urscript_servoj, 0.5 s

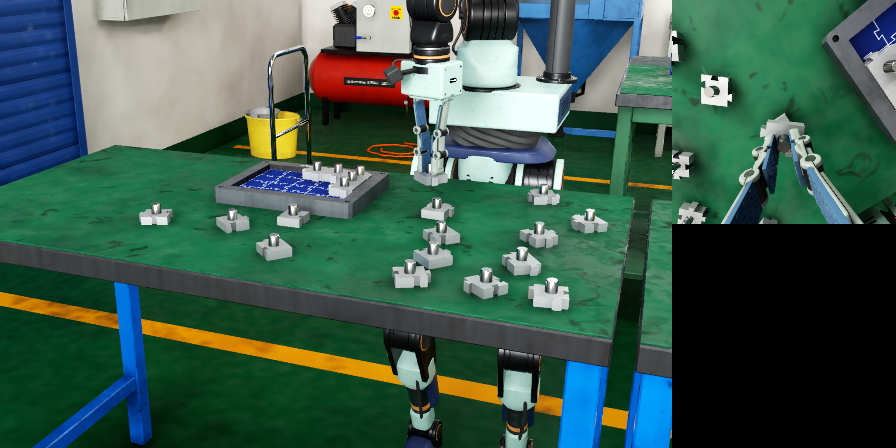R joints -24 21 -31 130 21 34 0, 382 -18 105, -1 2 -100, -40 -92 -2, 17. Torso joints 401. Base. Camera 1749 359 480, -87 -36 -33, -38 92 0
servoj([-0.4105, 0.3655, -0.5344, 2.2771, 0.3708, 0.5928, -0.0025])
rq_move(224)
set_torso([0.401])
set_base([0.000, 0.000, 0.0000])

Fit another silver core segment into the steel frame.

servoj([-0.2868, 0.4318, -0.7275, 2.2448, 0.5321, 0.6522, 0.2851])
rq_move(255)
set_torso([0.400])
